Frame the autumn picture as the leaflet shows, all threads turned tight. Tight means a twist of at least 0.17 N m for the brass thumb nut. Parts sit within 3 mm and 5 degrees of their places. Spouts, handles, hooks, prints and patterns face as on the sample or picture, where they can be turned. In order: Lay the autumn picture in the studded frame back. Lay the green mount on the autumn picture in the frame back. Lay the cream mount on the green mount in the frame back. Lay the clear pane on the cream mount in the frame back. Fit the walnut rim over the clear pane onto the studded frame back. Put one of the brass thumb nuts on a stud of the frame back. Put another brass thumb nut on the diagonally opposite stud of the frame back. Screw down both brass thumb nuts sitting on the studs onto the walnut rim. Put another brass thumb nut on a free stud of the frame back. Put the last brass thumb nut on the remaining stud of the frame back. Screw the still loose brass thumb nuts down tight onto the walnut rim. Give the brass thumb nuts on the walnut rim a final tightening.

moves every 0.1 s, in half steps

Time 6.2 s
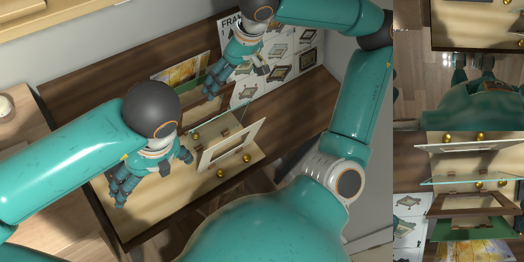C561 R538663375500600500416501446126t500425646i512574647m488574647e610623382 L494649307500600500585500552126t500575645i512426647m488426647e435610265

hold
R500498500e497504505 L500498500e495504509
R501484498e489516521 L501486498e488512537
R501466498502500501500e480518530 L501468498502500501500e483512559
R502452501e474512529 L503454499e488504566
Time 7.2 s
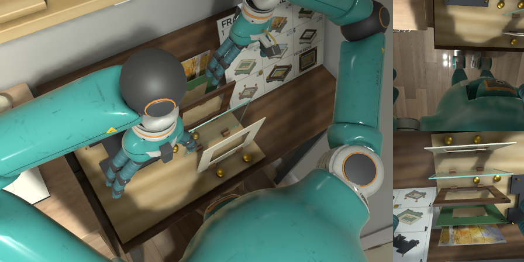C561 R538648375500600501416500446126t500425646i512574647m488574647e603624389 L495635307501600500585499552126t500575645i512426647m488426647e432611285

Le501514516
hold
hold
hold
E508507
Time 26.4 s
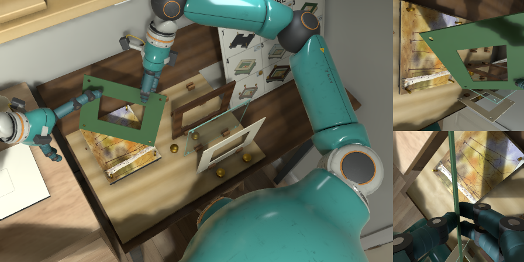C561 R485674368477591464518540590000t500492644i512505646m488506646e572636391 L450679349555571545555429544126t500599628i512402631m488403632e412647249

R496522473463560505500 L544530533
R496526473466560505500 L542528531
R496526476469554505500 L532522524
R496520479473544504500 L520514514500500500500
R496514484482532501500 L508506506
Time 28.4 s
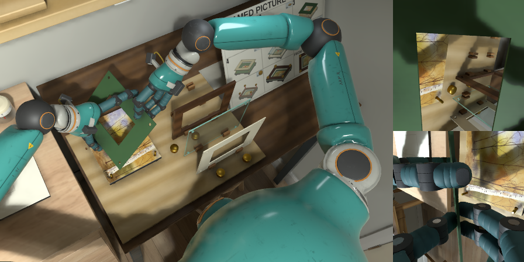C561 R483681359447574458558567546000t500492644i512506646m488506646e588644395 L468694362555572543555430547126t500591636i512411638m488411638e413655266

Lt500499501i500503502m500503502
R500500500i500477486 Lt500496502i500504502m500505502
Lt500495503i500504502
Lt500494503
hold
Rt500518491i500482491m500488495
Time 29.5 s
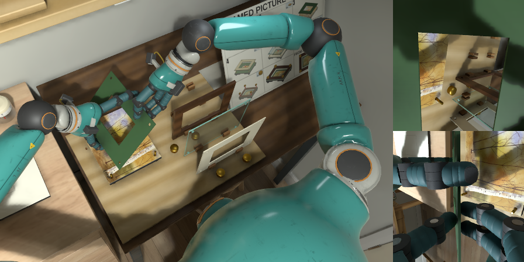C561 R483681359447574459558567546002t500489645i512509647m488509646e588643395 L468694363555572543555430547126t500590636i512412639m488413638e413655267

R501498501t500496500i500505500m500505500
R507490504t500492500i500510499m500509500
R514482511t500493501i500508500 L500500500499500501500
R525466520500498500500i500506500m500506501 L500502500497500506500
R538456524501494499500 L500506500494502508500
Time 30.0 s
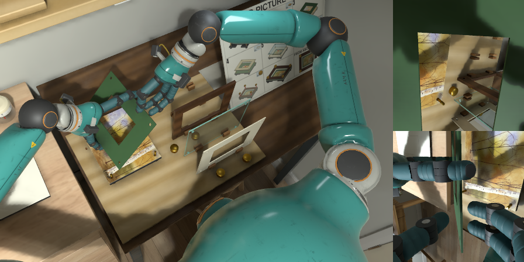C561 R487676363448574458558567547020t500481645i512518646m488518646e591642395 L468695363553574542556432547126t500590636i512412639m488413638e413655267

R559460520511480497500 L501512499490504515500
R576476512521464496500t500499500m500501500 L499520499486504523500
R586492502527452496500 L499526499480504531500
R586506493531446495500e531488495 L500530500476506535500
R586512491533442493500e530482493 L500532500474506539500
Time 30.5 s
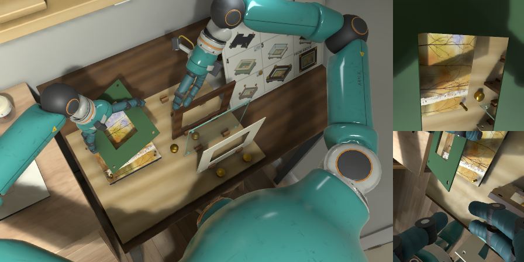C561 R509672364467585460535550579022t500480646i512519647m488519647e601638393 L467702362534591525573458554126t500590636i512412639m488413638e416651278

R585510492533442493500 L500532500476506541500
R586512491533442493500 L501538499476506538500m500505503
R586510491533442493500 L500540500479506535500
R586512491533444493500 L500542500481506530500e532496555
R585510489531444495500 L501540501486504523500e528500545
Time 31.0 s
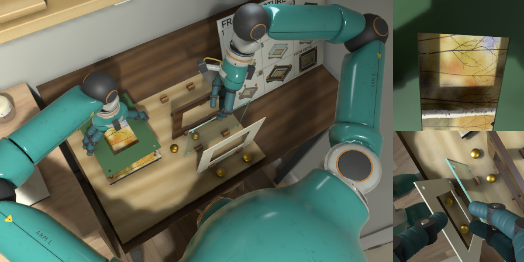C561 R533676362489597477488522597022t500480646i512519647m488519647e610635391 L467713362504600505584494554126t500590636i512412639m488413638e424648294

R588512489533444493500 L501532501490502515500e520500528
R585512489531444492500 L500520500494502508500e511504517
R575514491527450493500 L500508500499502504500
R559518492521460496500
R535520496511478497500 Li500503501
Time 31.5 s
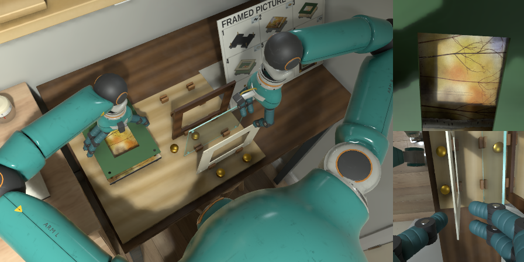C561 R553680360499600500447500585022t500480646i512519647m488519647e623632386 L467717361498600501585501553126t500590636i512413639m488413639e427649299

R513522499504492499500
R501514499
L500500500
hold
R500500500
R500502500
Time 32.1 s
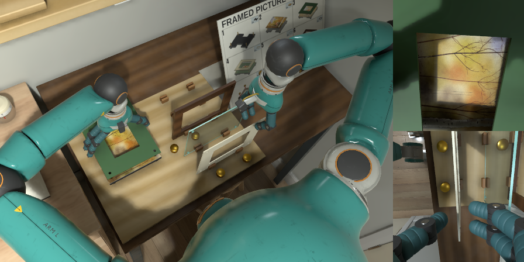C561 R554682360499600500446499584022t500480646i512519647m488519647e624633386 L467717361498600502585501553126t500590636i512413638m488413639e427649299

R499510501 L500504500497500497500
R499522499t500504500i500496500m500495500 L503508500494500494500
R499534499499500499500t500505500i500495500 L503510500494500494500
R500542500t500505500i500495500m500495500 L501512501497500494500
R500538500500498500500t500505500i500495500m500494500 L500514500
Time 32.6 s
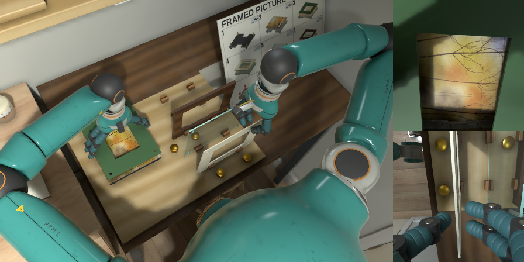C561 R554690360500600500446500584013t500485645i512514647m488514647e624636387 L467719361502600498585499553126t500590636i512413638m488413639e427651299

R500526500t500505500i500495500m500495500 L500516500
R500512500t500505500i500495500m500494500 L500518500
R500504500t500505500i500495500m500494500 L500522500
Rt500505500i500495500m500494500 L500522500
Rt500505500i500495500 L500518500
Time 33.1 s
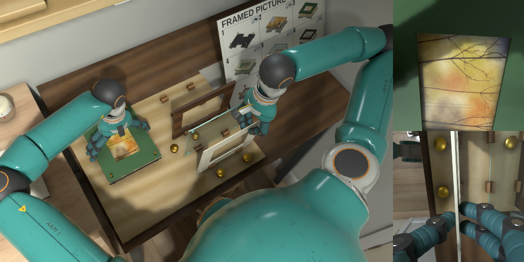C561 R553692360500600500445500584000t500491646i512508647m488507648e624638387 L467725361502600498585499553126t500590636i512413638m488413638e427654300

Rt500505497i500496498m500495497 L500510500
Rt500515491i500489494m500488493 L500504500
Rt500523485i500482490m500481489
Rt500525484i500481490m500480489
Rt500524485 Lt500496503i500502502m500503502
L500500500499500499500t500499501i500501501m500501501
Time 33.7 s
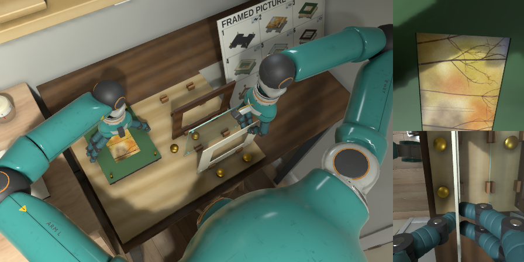C561 R553692360500600500445500584000t500493644i512506646m488506646e624638387 L467725361502600498585499553126t500590636i512412638m488412638e427654300

Lt500501499i500499499m500499499
Lt500502498i500498498m500498498
L500498500t500503497i500497497m500497497
R500492500 L500488500t500504496i500495496m500496496
R500480500 L500474500t500503497i500495497m500494496
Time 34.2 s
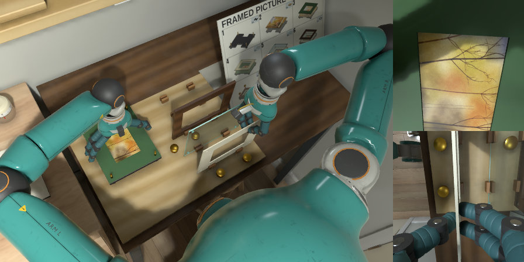C561 R553691360500600500445500584000t500493644i512506646m488506646e624637387 L467724361503600498585499553126t500594632i512408635m488409635e427654300

R500460500 L497454497501498499500
R497444497 L493436493506498494500t500501500m500497499
R487434490e477468500 L477418483516496482500t500501500
R469434480 L463412471523494469500t500504497i500496498m500496498
R439456461 L452414463527494462500
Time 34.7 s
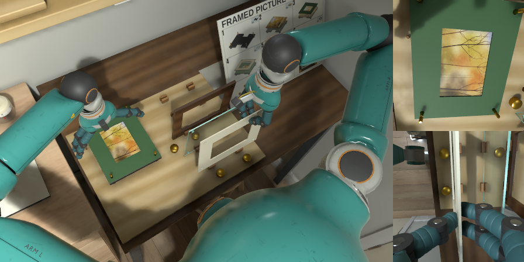C561 R549676357500600500445500584000t500493644i512507646m488506646e619631387 L462704357519598511581478555126t500597630i512403632m488403632e420647287

R417482447 L451416461530494459500i500497498
R408496444 L449416463531492458500
R411500444 L452416463531492458500
R425500453 L459426467527494462500
R442500461 L466438474523496469500e498490421
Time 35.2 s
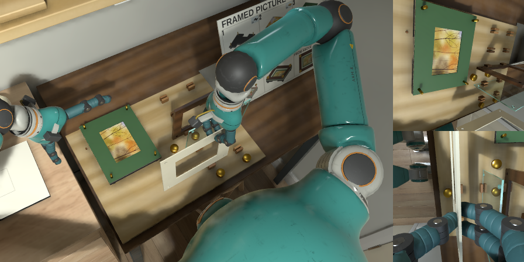C561 R526675343500600500445500584000t500493644i512507646m488506646e585628391 L450682348550578538562437548126t500599629i512402631m488401631e412645255

R462500476 L475456483516496479500e502488448
R476500487 L485474490510498487500
R489500494 L496488496504500493500
hold
L500500500
hold
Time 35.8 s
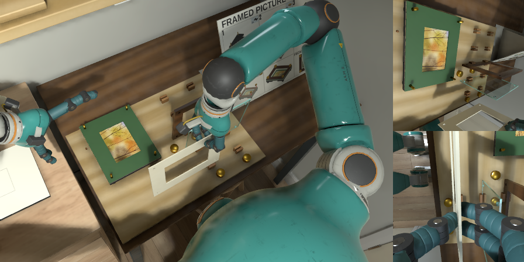C561 R522675340500600500445500584000t500493644i512507646m488506646e577627390 L447676347555571544555429544126t500599629i512402631m488401631e412643247

R500500500500502500500
R494500503496508501500
R487500507490514501500
R476502515483526503500
R465502521477540503500
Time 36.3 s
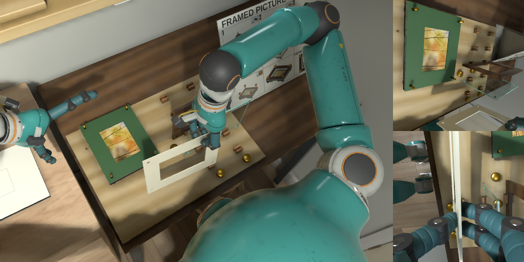C561 R519675341499600493455505589000t500493644i512507646m488506646e579629390 L447676347555571544555429544126t500599629i512402631m488401631e412643247

R455502525470554504500
R447502529466562505500 L501502501
R445502532465564507500e527524510 L507506504
R445504532465564507500t500523487i500481490e525524509 L515512510
R443508531465564507500e518526507 L528520520
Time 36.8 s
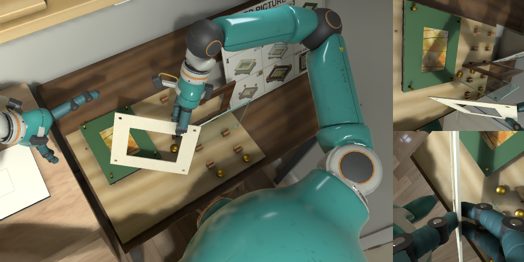C561 R505676349483593467508534594000t500493644i512507646m488506646e584636393 L449677348555571544556430544126t500599629i512402631m488401631e412644248

R440512531466562508500 L539526529
R439516532466562508500 L544530533
R439516532467560507500 L542526531
R445516529469554505500 L532522524
R453512524475544505500 L520514514
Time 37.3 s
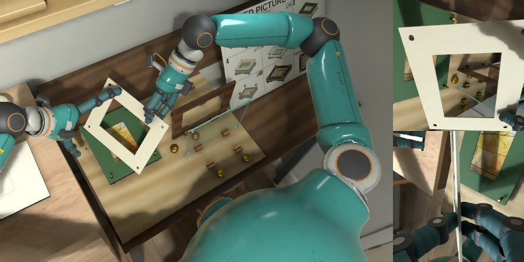C561 R488680357456579457550561561000t500493644i512507646m488506646e587644395 L459684355556571543555430544126t500599629i512402631m488401631e412648257

R469508517483532503500 L510506507
R482504510490520501500
R491502503496510501500
R497502500
hold
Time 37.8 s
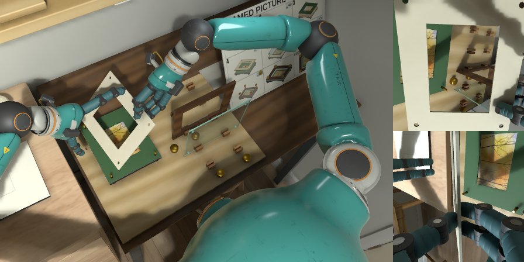C561 R483681359448574458559567546000t500493644i512507646m488506646e587646395 L461685356555571544555429544126t500599629i512402631m488401631e412649258

hold
L504504504
L508510509497500500500
L517520517496500499500
L522526523494502497500
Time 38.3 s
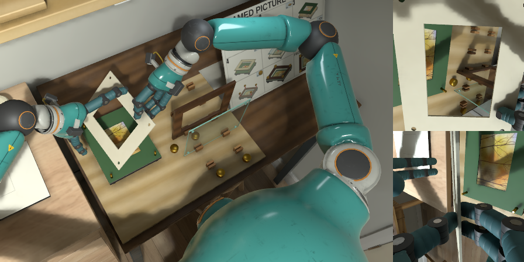C561 R483681359448575458558567546000t500493644i512507646m488506646e587646395 L463687358556571543555430545126t500599629i512402631m488401631e412650261

L524530521
L524528519497500500500t500496504i500505503m500504502
L518522513t500488510i500513508m500512507
L511516509t500488510i500513508m500512507
L506508503t500493505i500511507m500511507
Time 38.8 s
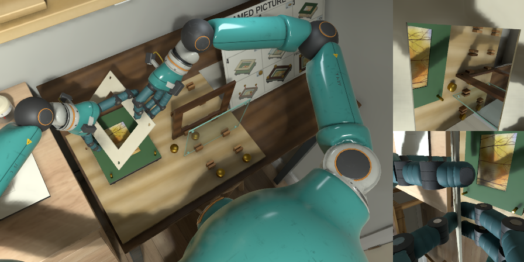C561 R483681359448575458558567546000t500493644i512507646m488506646e587646395 L468694362557572540555431547126t500590636i512411637m488410636e413653267

L501502501t500498501i500501500m500506504
Rt500522487i500479489 Lt500495502i500501500m500501500
Lt500491505i500503501m500501500
hold
Li500504503m500503502
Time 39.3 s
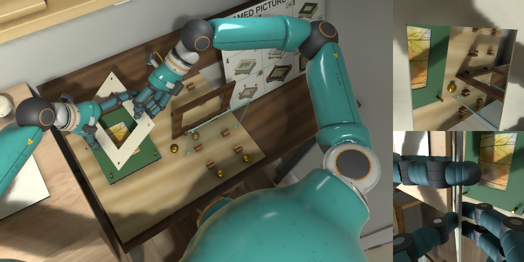C561 R483681359448575458559567546000t500493644i512507646m488506646e587646395 L468694363557572541555430547126t500588637i512411637m488411637e413654267

Rt500517491i500484492m500485493 Lt500494503i500505503
Rt500506498i500494498m500495498
R500498500501500501500t500499500i500501500m500501500
Rt500498500i500502500m500502500
R500500500500500500500t500497499i500503499m500503499
R501500501t500496499i500503499m500504499
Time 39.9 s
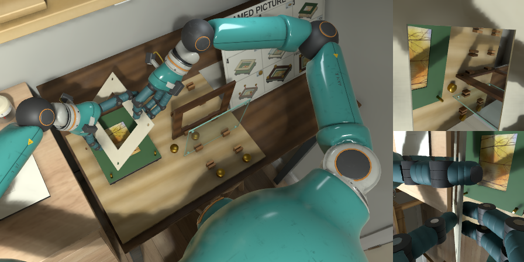C561 R483681359448574459558567546002t500490644i512510646m488508646e587646395 L468694363557572540555431547126t500588637i512412637m488411637e413654267

R503498503t500496500i500503500m500505500
R508490506t500491501i500508500m500510501
R514482509
R525468517500498500500t500494501 L500502500499502504500
R537456526501494499500i500503500m500503500 L500508500494502508500
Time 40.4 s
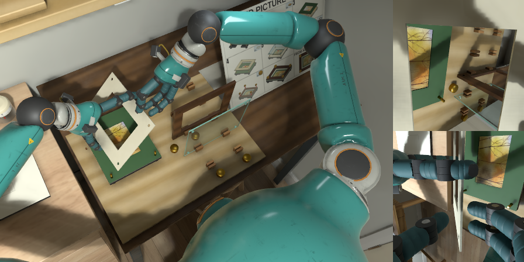C561 R487675362448575458558567547020t500481645i512518646m488518647e590644395 L468695363555573539557432547126t500587637i512411637m488411637e413653268

R554460529510480499500e533476496 L500514500490502515500
R569476524520464497500t500499500 L500520500487504524500
R575492519527452496500 L500526500481506532500e514472545
R573506515531446495500 L500530500479506538500t500496503i500506503m500504502
R573510512533442493500 L500532500477504539500
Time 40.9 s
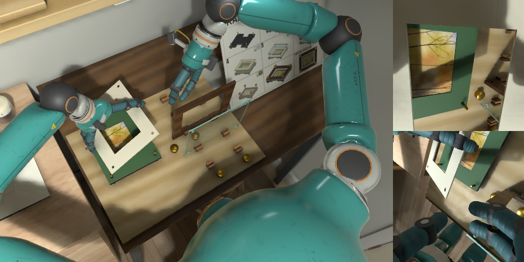C561 R506672368467585459535551579022t500480645i512519646m488519646e598640394 L468702362535591524574458553126t500588637i512412637m488411637e416648278

R573510512533442493500 L501534499477504539500
R572510510533444493500 L500536500477506539500
R573512509533442493500 L500540500479506538500
R573512509533442493500 L501544501483504531500
R575512510531444495500e535484490 L501542501487504524500
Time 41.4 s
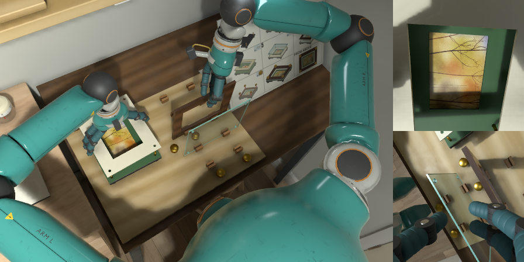C561 R527675371490597476488522597022t500480645i512519646m488519646e604638393 L467713362504600505584494553126t500589637i512412638m488412637e424646295

R575512510531444495500 L500532500493504516500
R572512508531444495500 L500518500496502510500
R564514507528450495500 L501510499
R552518507523460494500
R530520504513478496500
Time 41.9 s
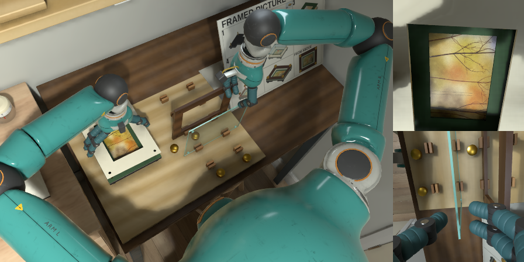C561 R544679374500600499447501585022t500480645i512519646m488519646e616636390 L467717362498600502585501552126t500589637i512412638m488412637e427647299

R511522500504492499500
hold
R500506500500500500500
hold
R499500499
R499500499
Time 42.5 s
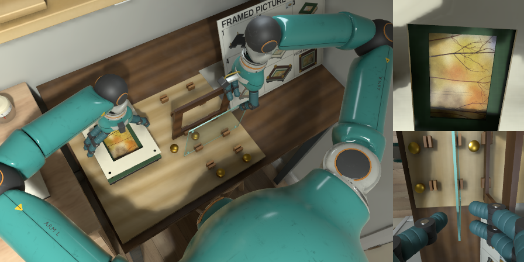C561 R545682374500600500446500584022t500480645i512519646m488519646e617637389 L467717362498600502585501552126t500589637i512412638m488412637e427647299

R499510501 L500504503501500499500
R499524501t500504500i500497500m500496500 L500510503503500494500
R500538500t500505500i500496500m500495500 L500514500
R500544500t500505500 L500516500
R501540501500498500500t500505500i500496500m500495500 L501518501
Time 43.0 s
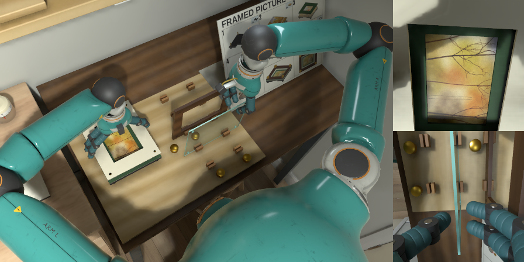C561 R544689374500600500446500584015t500484645i512516646m488515646e617640390 L467720362500600503585498552126t500589637i512412638m488412637e427649298

R501530501t500505500i500496500m500495500 L500520500
R500516500t500505500i500496500m500495500 L500522500
Rt500505500i500496500m500495500 L500520500
Rt500505500i500496500m500495500 L500514500
Rt500505500i500496500m500495500 Li500507504
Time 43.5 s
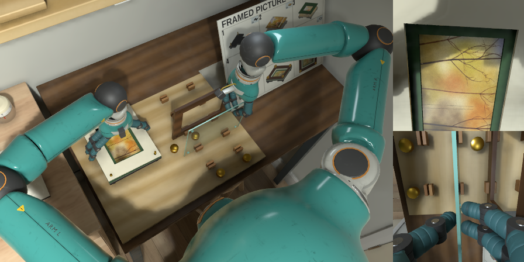C561 R545693374500600500445500584002t500491646i512511646m488509647e618642390 L467724362500600503585499552126t500589637i512411637m488411636e427651299

Rt500501500i500496500m500499500
Rt500499499i500496500m500500499
Rt500507496i500496498m500494497
Rt500518491i500490495m500486494 L500502500501500496500
Rt500527485i500483491m500480490 L500498500504498493500
Rt500527484i500482490m500479489 L500494500506498492500
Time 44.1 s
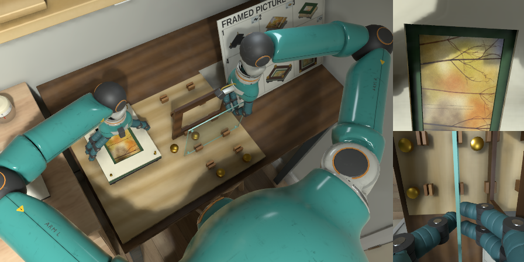C561 R545693374500600500445500584000t500493645i512508646m488507646e618642390 L467723362501600504585497553126t500589637i512411637m488411636e426651298

Rt500525485i500481490 L500494500504500493500
L500502500503500494500
L500510500
L500516500
L500518500
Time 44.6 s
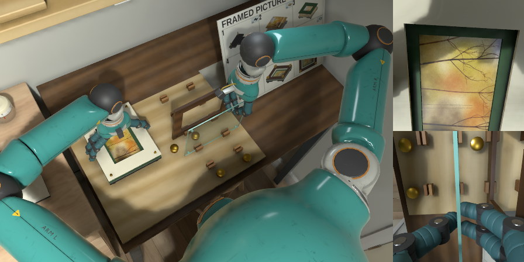C561 R545693374500600500445500584000t500494645i512508646m488507646e618641390 L467723362504600506585493553126t500590637i512411637m488411636e425651297

L500516500
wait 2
L501510499
L501506499
L499502499
L500500500
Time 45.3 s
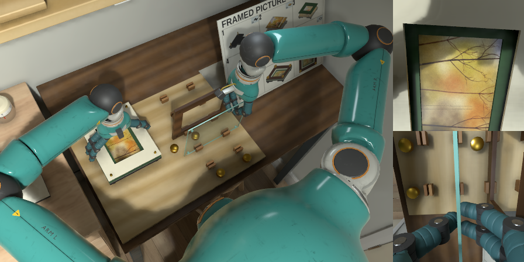C561 R545693374500600500445500584000t500494645i512508646m488507646e618642390 L467723362504600506585493553126t500590636i512411637m488410636e425652296

L500506500500500500500
L500512500
L500516500e500502500
L500520500e500502500
L500520500
